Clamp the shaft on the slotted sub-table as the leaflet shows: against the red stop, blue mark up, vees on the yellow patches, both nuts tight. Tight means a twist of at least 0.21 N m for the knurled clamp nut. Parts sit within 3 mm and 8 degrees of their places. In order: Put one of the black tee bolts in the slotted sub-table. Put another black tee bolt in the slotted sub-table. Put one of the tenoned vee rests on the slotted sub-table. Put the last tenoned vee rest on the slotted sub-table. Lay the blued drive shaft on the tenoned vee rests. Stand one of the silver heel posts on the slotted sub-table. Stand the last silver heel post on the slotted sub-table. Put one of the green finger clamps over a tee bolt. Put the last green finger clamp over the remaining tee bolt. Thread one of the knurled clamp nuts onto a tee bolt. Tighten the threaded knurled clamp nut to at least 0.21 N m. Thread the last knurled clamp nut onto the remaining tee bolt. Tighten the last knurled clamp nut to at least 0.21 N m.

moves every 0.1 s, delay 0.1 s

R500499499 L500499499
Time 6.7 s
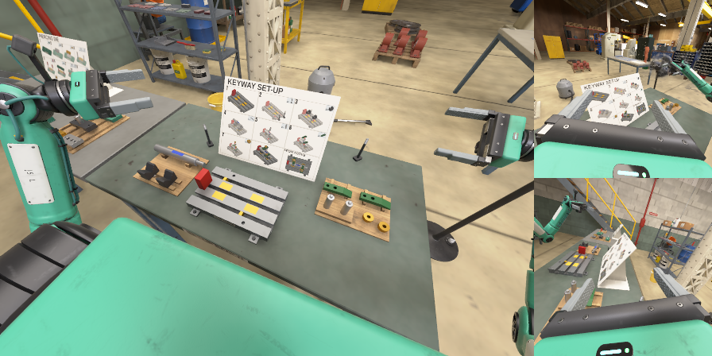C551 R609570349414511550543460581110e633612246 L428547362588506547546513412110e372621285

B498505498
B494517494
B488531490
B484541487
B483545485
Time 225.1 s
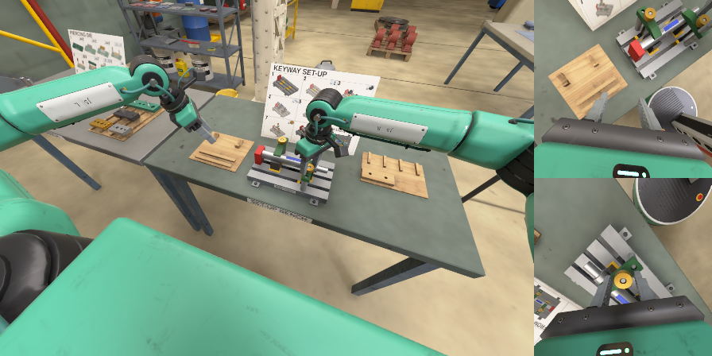C551 R532612354499600500420499440041e609547301 L453591374539590519541501409055e356550310

R501499498500500500460
R501499498500500500490
R501499499500512500490
R501499499500532500490
R500499498500546500500
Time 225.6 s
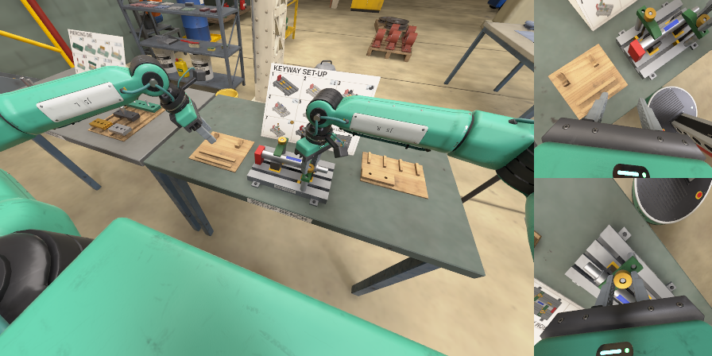C551 R533612354499600500412499452030e609547301 L453591374539590519541501409055e356550310

R500499498500550500500e499495500
R500499498500550500500
R500499499500550501500
R500499499500550501500
R500499499501551501500
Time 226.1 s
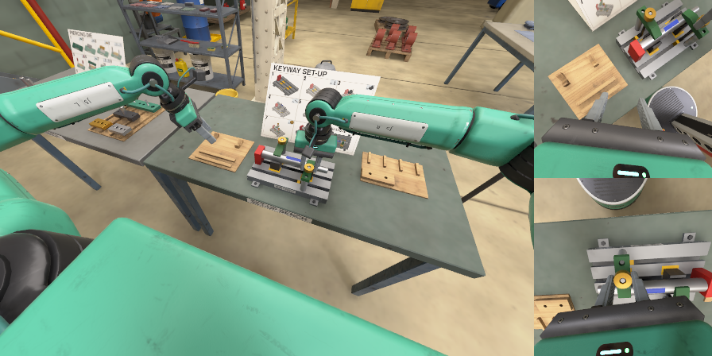C551 R533612354500600500406500534030e608545301 L453591374539590519541501409055e356550310

R500499499501551501500
R500499499501551501500
R500499499501550501500e499495500
R500499499501551501500
R500499499501550500500
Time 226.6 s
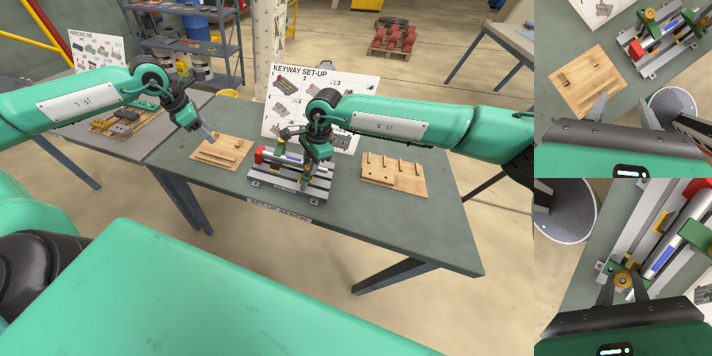C551 R533612354500600499476500597031e608543301 L453591374539590519541501409055e356550310

R500499500501550500500
R500499500501551500500
R500499500501551500500
R500499500501550500500
R500499501501551500500
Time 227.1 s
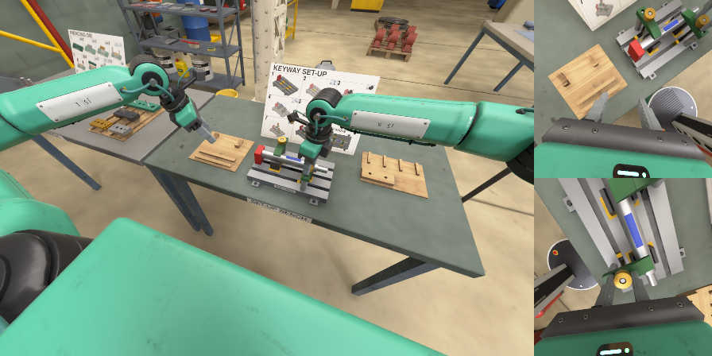C551 R532612354499600499566501575030e608542301 L453591374539590519541501409055e356550310

R500499501501550500500e496491501
R501499501501551499500
R501499501501551499500
R501499501501551500500
R501499500501552500500
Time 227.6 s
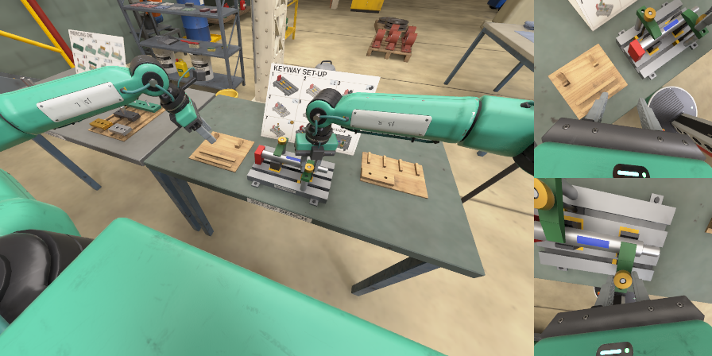C551 R532612354499600500599501489031e607538301 L453591374539590519541501409055e356550311

R501499499501552500500
R500499499500540500500
R500499499500519501500
R500499499
hold
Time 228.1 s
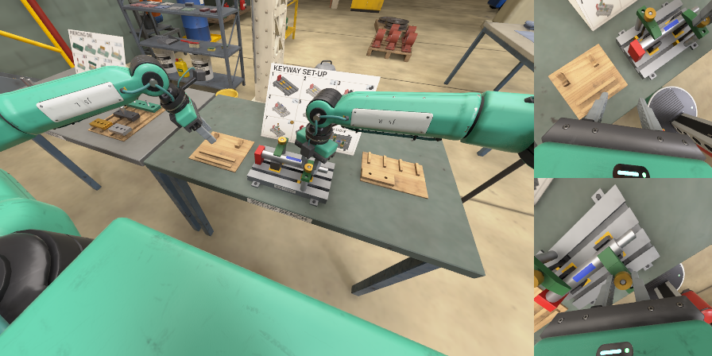C551 R533612354499600500566501425031e606536301 L453591374539590519541501409055e356550310

R500499499500501500500
R500499499500510500500
R500499499500525500500
R500499499500536500500
R500499499501539500500
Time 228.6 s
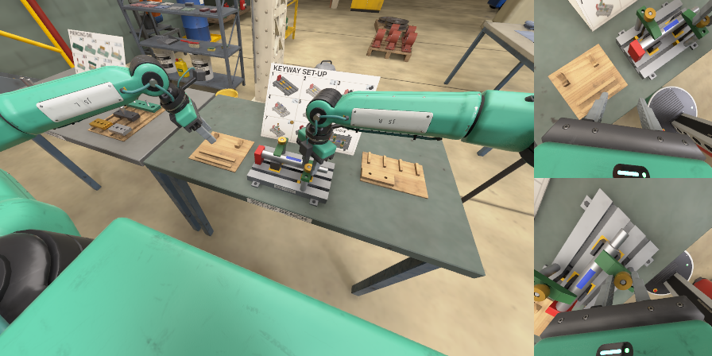C551 R533612354500600500545500411031e606535301 L453591374539590519541501409055e356550310

R500499499501530501500
R501498500500515500500
R501499500
hold
hold
R501499500501500500512
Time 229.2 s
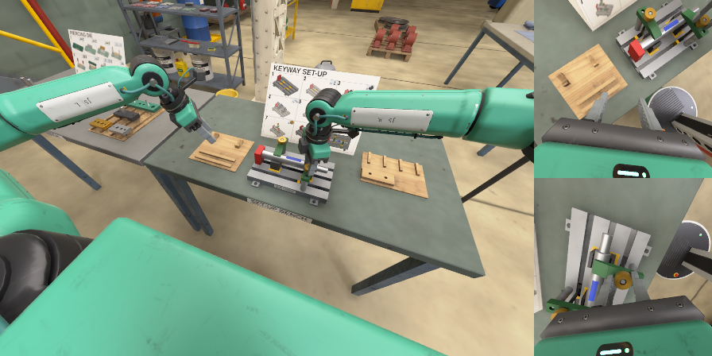C551 R532612354500600500512500401031e605534301 L453591374539590519541501409055e356550310

hold
R501499499
hold
hold
hold
hold
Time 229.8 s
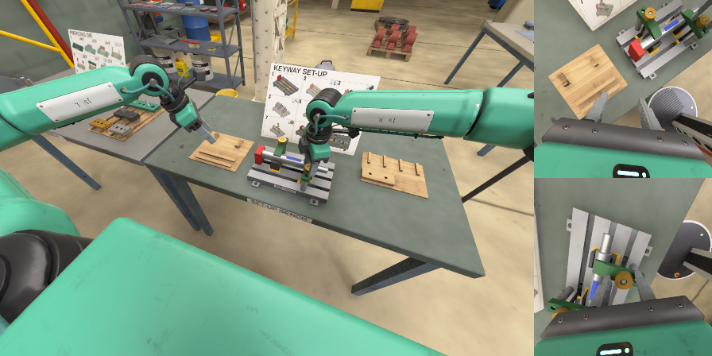C551 R533612354500600500512500401043e606534300 L453591374539590519541501409055e356550310

R501493498
R502486497
R508481494501497499500
R515480489502493497500
R524481484503489495500
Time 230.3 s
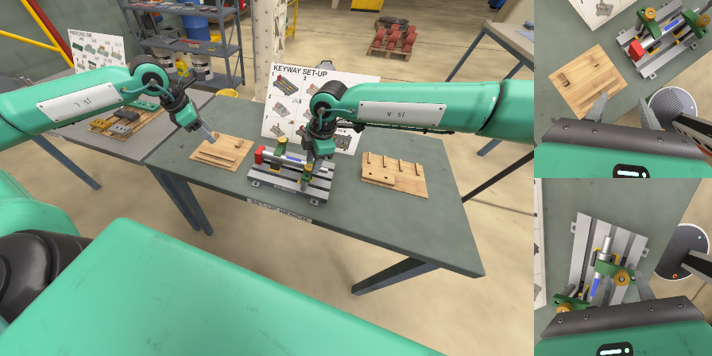C551 R535606353501600502516501401043e607531299 L453591374539590519541501409055e356550310

R530485481504486493500
R533487479504485492500e519482480
R534489478504484491500
R534490478505484491500
R533490479504484492500
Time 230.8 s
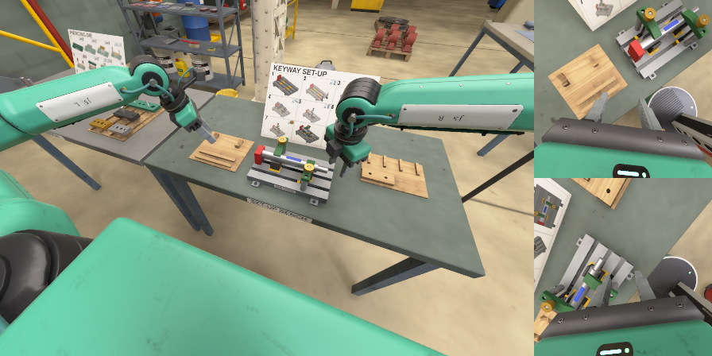C551 R554598341515598514546506411043e621520285 L453591374539590519541501409055e356550310

R533490479504484492500
R534490479504484492500
R533491479504484492500
R531493479504485492500e521494469
R526495482504488493500
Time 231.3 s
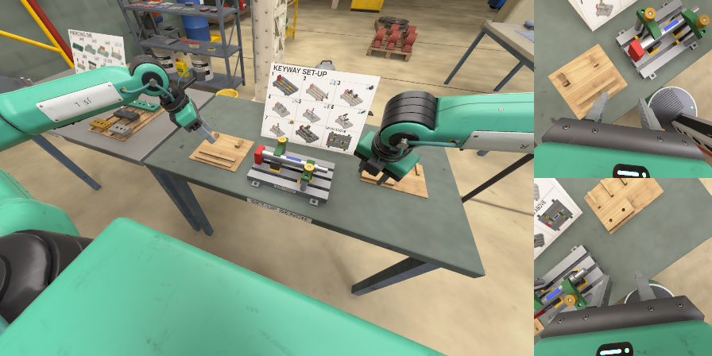C551 R570594331522594526569504428043e632517271 L453591374539590519541501409055e356550310

R521496486503490495500
R514498491501493496500
R509499494501496498500
hold
hold
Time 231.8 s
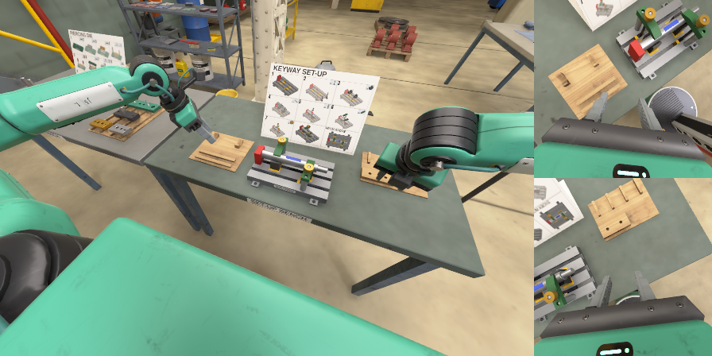C551 R578593326525591534579501439043e640517260 L453591374539590519541501409055e356550310

hold
hold
hold
hold
hold
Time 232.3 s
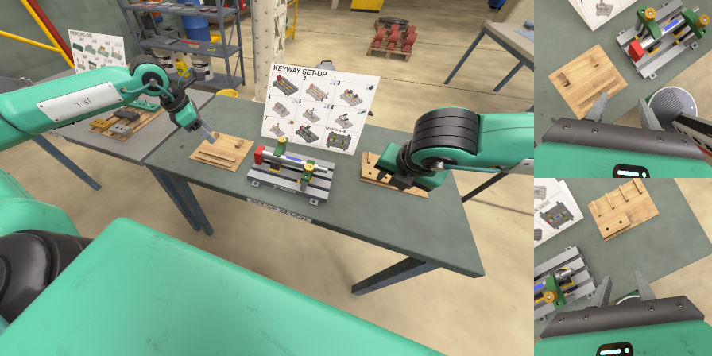C551 R578593326525591534579501438043e640517260 L453591374539590519541501409055e356550310

hold
hold
hold
hold
hold
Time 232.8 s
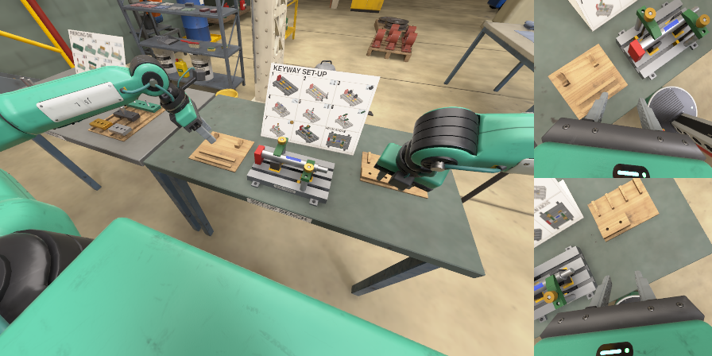C551 R578593326525591534579501438043e640517260 L453591374539590519541501409055e356550310

done
